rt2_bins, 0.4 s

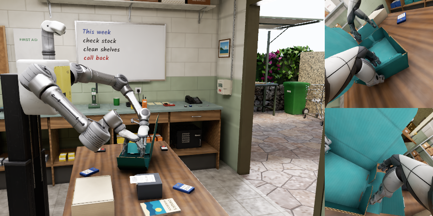R 493 10 101, 1 -1 -100, 98 -19 1, 96, tips 9 -6 134, 25 106 136, 7 108 136, -11 108 131. L 513 249 52, -1 0 -100, -1 100 0, 41, tips 16 -32 134, 25 -89 135, 7 -91 135, -12 -88 131. Base. Camera 689 -1428 619, -2 98 -17, 100 2 0

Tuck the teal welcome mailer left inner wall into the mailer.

0 129 128 117 128 127 129 93 130 139 128 128 117 128 128 117 128 128 117 128 128 128 128 128 128 128 191 128 128 128 128 129 128 128 128 128 128 128 128 128 128 128
